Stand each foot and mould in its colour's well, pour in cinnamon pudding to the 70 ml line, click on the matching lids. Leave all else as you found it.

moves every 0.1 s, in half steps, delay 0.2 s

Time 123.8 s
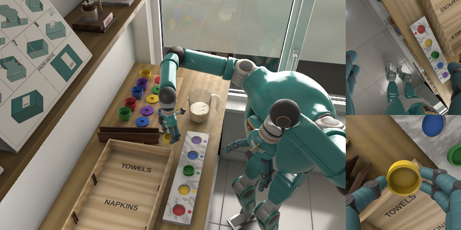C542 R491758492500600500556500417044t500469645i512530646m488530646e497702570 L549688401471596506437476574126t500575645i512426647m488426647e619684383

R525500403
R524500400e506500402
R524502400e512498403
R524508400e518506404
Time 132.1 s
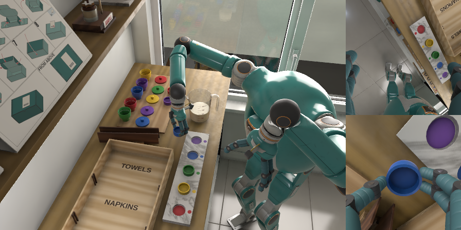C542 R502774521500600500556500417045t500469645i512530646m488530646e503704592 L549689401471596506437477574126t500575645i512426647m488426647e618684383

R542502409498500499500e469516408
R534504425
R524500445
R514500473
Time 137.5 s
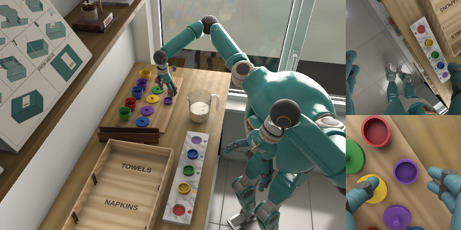C542 R485770595510599510569500428070t500456645i512543646m488543647e541689625 L549688401471596506437476574126t500575645i512426647m488426647e619684383

R502524496t500505500i500495500m500495500
R504548493
R503552495t500505500i500495500m500495500
R502546496t500505500i500495500m500495500
R501534498t500505500i500495500m500495500
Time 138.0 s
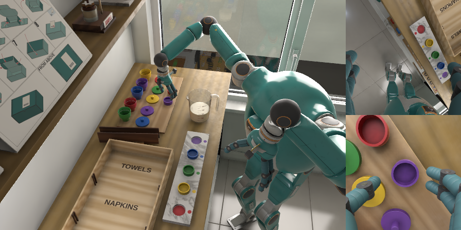C542 R485778594510599510569500428062t500460645i512539646m488539647e538690624 L549688401471596506437476574126t500575645i512426647m488426647e619684383

R500520500t500505500i500495500m500495500
R500508500t500505500i500495500m500495500
R500502500t500505500i500495500m500495500
Rt500505500i500495500m500495500
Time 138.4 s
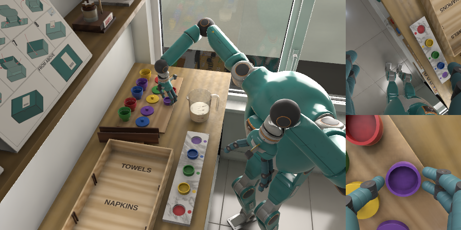C542 R485783594510599510569500428052t500465645i512534646m488534647e536691624 L549688401471596506437476574126t500575645i512426647m488426647e619684383

R500498500t500501500i500495500m500495500
R500486500t500503500i500498500m500498500
R500470500t500508498i500496499m500495499
R502444496t500513497i500493498m500493498
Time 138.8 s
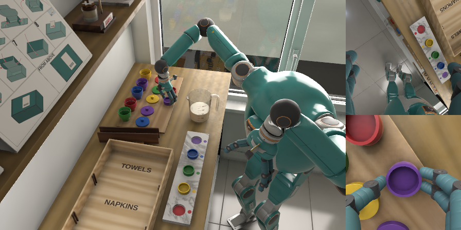C542 R485781594510599510569500428046t500467646i512530647m488530647e537690624 L549688401471596506437476574126t500575645i512426647m488426647e619684383

R503420490m500492498
R507408481t500512497i500491498m500491498
R515408467
R523420447
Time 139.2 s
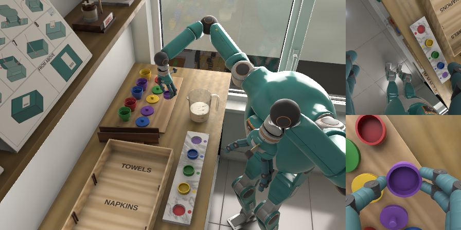C542 R487763591509599510569501428044t500469645i512530646m488530647e541688625 L549688401471596506437476574126t500575645i512426647m488426647e619684383

R531438426
R536464413
R539486407
R540504404
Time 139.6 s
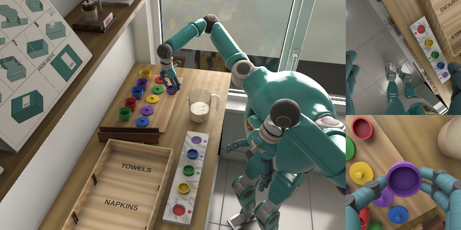C542 R493752577509599510569501428044t500469645i512530646m488530647e540688624 L549688401471596506437476574126t500575645i512426647m488426647e619684383

R540518404498500499500
R540524404
R540526404
R540526406e431524446
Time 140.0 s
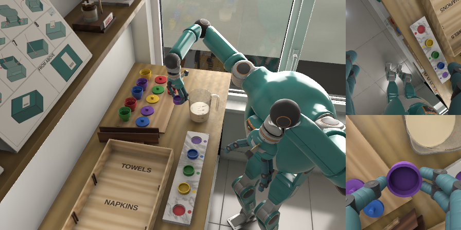C542 R503755553510599510570501428044t500469645i512530646m488530647e527692618 L549688401471596506437477574126t500575645i512426647m488426647e619684383

R542526405e430522435
R542526405
R540530408
R537540415
